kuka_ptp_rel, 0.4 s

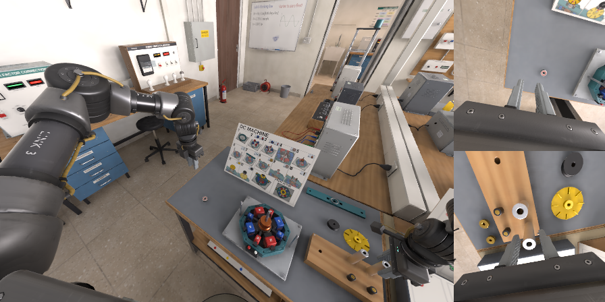R joints 101 71 -124 126 -69 -11 -104, 353 -441 108, 0 0 -100, 91 -41 0, 38. L joints 109 26 -125 89 -64 17 -53, 581 260 196, 0 0 -100, -41 -91 0, 24. Torso joints 785. Base. Camera 134 16 690, 75 15 -65, 19 -98 0

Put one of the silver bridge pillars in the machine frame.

R: PTP_REL {A1 0.06, A2 -0.12, A3 -0.01, A4 -0.01, A5 -0.06, A6 0.12, A7 0.11}
R: GRIP(0.0)
